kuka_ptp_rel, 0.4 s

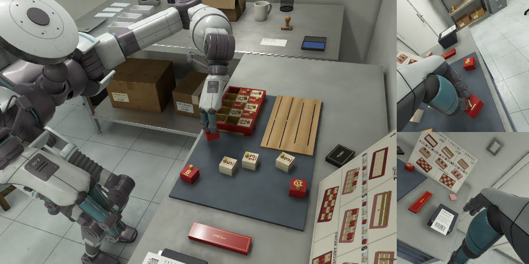R joints 143 81 -67 120 -91 95 -142, 591 -416 283, -1 0 -100, 100 0 -1, 119, tips 21 -14 152, 30 130 154, 6 130 155. L joints 139 56 -92 116 113 -60 -22, 643 107 94, -1 1 -100, -19 98 1, 0, tips 22 -47 153, 34 -67 155, 8 -66 154. Torso joints 267. Base. Camera 957 -644 765, -33 69 -65, 93 36 -9

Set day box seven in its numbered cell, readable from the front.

R: PTP_REL {A1 -0.17, A2 0.01, A3 -0.13, A4 0.06, A5 -0.11, A6 -0.16, A7 0.03}
L: PTP_REL {A1 4.25, A2 3.93, A3 -2.35, A4 1.58, A5 -7.31, A6 1.43, A7 16.90}
L: GRIP(0.5)
SET_torso({t1 1.5})
